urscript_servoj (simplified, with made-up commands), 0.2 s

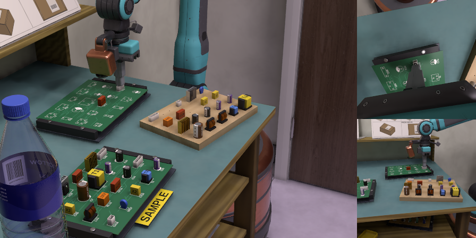R joints -10 -14 120 0 74 -3, 498 75 897, 1 0 -100, -21 98 0, 0. Camera 1655 1109 1582, -72 -52 -46, -58 82 -2
servoj([-0.1672, -0.2396, 2.0906, 0.0037, 1.2839, -0.0473])
rq_move(255)

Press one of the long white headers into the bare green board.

servoj([-0.1670, -0.2409, 2.0792, 0.0022, 1.3034, -0.0468])
rq_move(254)
